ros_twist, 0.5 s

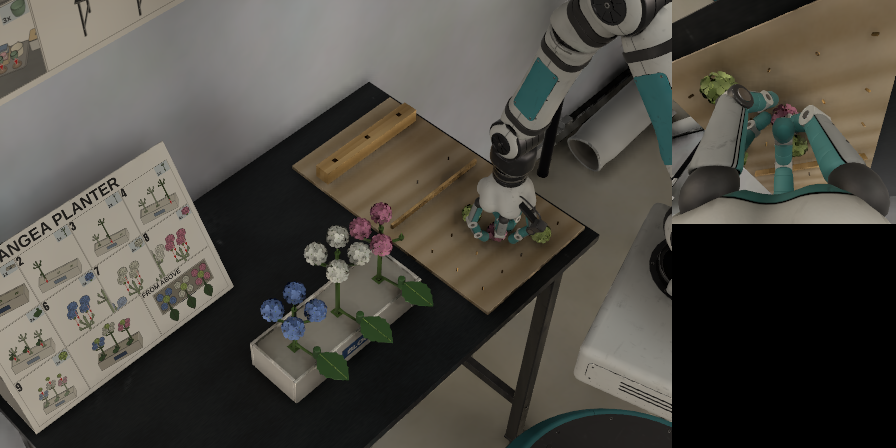R 410 -133 34, 0 0 -100, 100 5 0, 33, tips 0 -24 147, -10 6 124, 17 22 147, 13 -18 98, -23 -8 147. Base. Camera 37 1121 1545, 32 -56 -76, -87 -49 0

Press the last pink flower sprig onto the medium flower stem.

twist: {linear: {x: 0.008, y: 0.014, z: 0.073}, angular: {x: 0.00, y: 0.00, z: 0.07}}
gripper: {position: 0.019}
thumb: {thumb_x: 0.000, thumb_y: 0.000, thumb_z: 0.000}
index: {index_x: 0.000, index_y: 0.000, index_z: 0.000}
middle: {middle_x: 0.000, middle_y: 0.000, middle_z: 0.000}
ring: {ring_x: 0.000, ring_y: 0.000, ring_z: 0.000}
little: {little_x: 0.000, little_y: 0.000, little_z: 0.000}
cmd_vel: {linear: {x: 0.000, y: 0.000}, angular: {z: 0.000}}
